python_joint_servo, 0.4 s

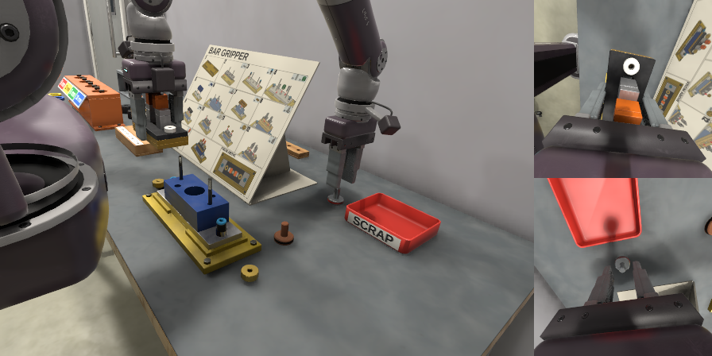R joints -12 55 14 60 0 50 -78, 571 -76 58, 0 0 -100, -100 -1 0, 36. L joints -12 -4 35 126 -1 23 -76, 293 140 133, 0 0 -100, 100 2 0, 56. Torso joints 712. Base. Camera 90 -442 317, 57 71 -42, 80 -60 6
right.servo_j([-0.215, 0.965, 0.246, 1.055, 0.006, 0.875, -1.368])
right.gripper.move(0.036)
left.servo_j([-0.214, -0.071, 0.608, 2.207, -0.012, 0.402, -1.329])
left.gripper.move(0.056)
torso.move(0.712)
base.move(0.000, 0.000, 0.000)

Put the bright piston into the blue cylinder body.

right.servo_j([-0.217, 0.972, 0.249, 1.053, 0.007, 0.865, -1.365])
left.servo_j([-0.214, -0.075, 0.604, 2.207, -0.013, 0.408, -1.328])
left.gripper.move(0.046)
